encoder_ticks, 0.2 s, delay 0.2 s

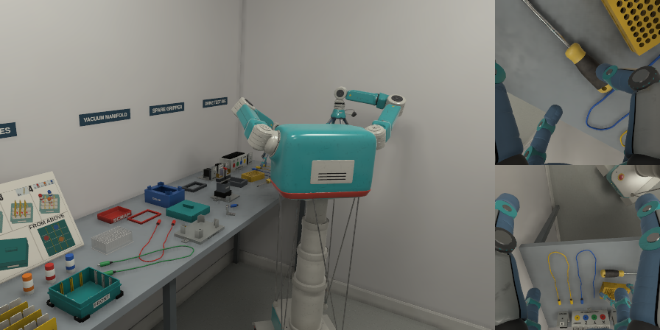R joints 106 72 -77 107 -64 96 149, 410 -255 1179, 0 0 -100, 0 100 0, 126, tips 0 -73 123, 72 0 123, 0 72 123, -72 0 123. L joints 106 31 -111 80 -63 62 101, 504 94 966, 0 1 -100, 74 68 0, 51, tips 0 33 123, 95 0 110, 0 -32 123, -95 0 110. Torso joints 479. Base. Camera -1522 669 1549, 94 -20 -27, -20 -98 4
3255,2867,1167,3263,1320,3146,3738,126,0,-73,123,72,0,123,0,72,123,-72,0,123,3257,2405,791,2959,1332,2757,3195,51,0,33,123,95,0,110,0,-32,123,-95,0,110,479,0,0,2048

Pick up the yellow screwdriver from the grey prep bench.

3255,2867,1167,3263,1320,3146,3738,126,0,-73,123,72,0,123,0,72,123,-72,0,123,3236,2389,785,2944,1322,2743,3190,52,0,33,123,97,0,108,0,-33,123,-97,0,108,479,0,0,2048
